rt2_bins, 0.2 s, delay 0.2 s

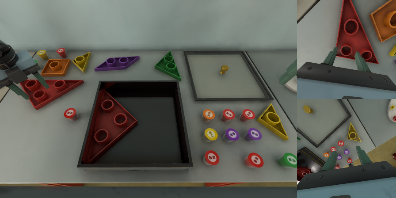R 425 -349 178, 0 -1 -100, -43 -90 1, 60. L 509 382 47, 0 0 -100, 70 -72 0, 55. Base. Head 0 55. Camera 211 0 418, 58 0 -82, 0 -100 0

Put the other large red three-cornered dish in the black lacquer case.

0 128 128 128 128 128 128 117 128 128 123 128 128 128 127 128 128 128 128 128
